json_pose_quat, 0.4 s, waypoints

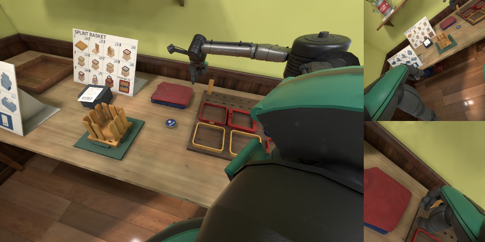R 505 -564 162, -1 -1 -100, 52 -86 1, 20, tips 15 30 125, 24 64 125, 6 65 125, -10 40 66, -22 39 60. L 361 457 487, 0 1 -100, -66 75 1, 96, tips 15 12 123, 21 -106 124, 4 -106 125, -13 -107 122, -28 -104 102. Base. Head -44 45. Camera 85 -56 566, 47 -49 -73, -69 -72 4
{"right": {"position": [0.505, -0.564, 0.162], "rotation": [0.005, 0.963, 0.269, -0.004], "gripper": 0.020, "thumb": [0.015, 0.030, 0.125], "index": [0.024, 0.064, 0.125], "middle": [0.006, 0.065, 0.125], "ring": [-0.010, 0.040, 0.066], "little": [-0.022, 0.039, 0.060]}, "left": {"position": [0.361, 0.457, 0.487], "rotation": [0.001, -0.351, 0.936, 0.005], "gripper": 0.096, "thumb": [0.015, 0.012, 0.123], "index": [0.021, -0.106, 0.124], "middle": [0.004, -0.106, 0.125], "ring": [-0.013, -0.107, 0.122], "little": [-0.028, -0.104, 0.102]}, "base": [0.000, 0.000, 0.000], "head": [-0.765, 0.778]}

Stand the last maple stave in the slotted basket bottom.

{"right": {"position": [0.487, -0.693, 0.147], "rotation": [0.004, 0.965, 0.263, -0.005], "index": [0.024, 0.065, 0.125]}}
